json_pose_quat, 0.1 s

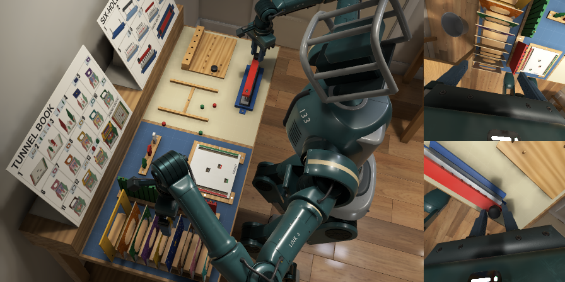R 305 -384 899, 0 1 -100, 74 -67 0, 33. L 384 372 1084, -1 0 -100, 0 -100 0, 110. Base. Camera 223 770 2067, 11 -53 -84, -97 -26 4
{"right": {"position": [0.305, -0.384, 0.899], "rotation": [0.003, -0.914, -0.406, -0.004], "gripper": 0.033}, "left": {"position": [0.384, 0.372, 1.084], "rotation": [0.000, -1.000, 0.000, 0.006], "gripper": 0.110}, "base": [0.000, 0.000, 0.000]}

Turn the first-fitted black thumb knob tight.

{"right": {"position": [0.304, -0.383, 0.899], "rotation": [0.004, -0.817, -0.576, -0.003]}, "left": {"position": [0.385, 0.372, 1.083]}}
